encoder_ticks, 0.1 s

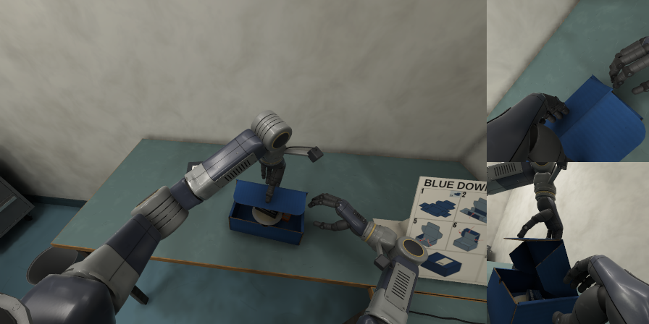R joints 1 17 37 77 80 -91 -67, 509 -177 101, 28 78 -56, 60 31 74, 45, tips 15 17 125, 21 77 125, 4 77 125, -12 77 121, -27 79 109. L joints -1 67 -50 73 40 -103 37, 522 -35 180, -31 9 -95, -91 26 33, 80, tips 15 0 124, 21 -94 125, 4 -94 125, -12 -95 122, -27 -94 107. Torso joints 576. Base. Camera 118 8 645, 75 8 -66, 11 -99 0
2059,2242,2468,2924,2956,1015,1282,45,15,17,125,21,77,125,4,77,125,-12,77,121,-27,79,109,2032,2814,1477,2873,2508,882,2465,80,15,0,124,21,-94,125,4,-94,125,-12,-95,122,-27,-94,107,576,0,0,2048

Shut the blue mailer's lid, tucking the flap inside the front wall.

2092,2270,2432,2937,2891,921,1213,45,15,17,124,21,77,125,4,76,125,-12,77,121,-27,80,109,2032,2814,1476,2873,2508,881,2465,79,15,0,124,21,-93,125,4,-94,125,-12,-95,122,-28,-96,106,576,0,0,2048
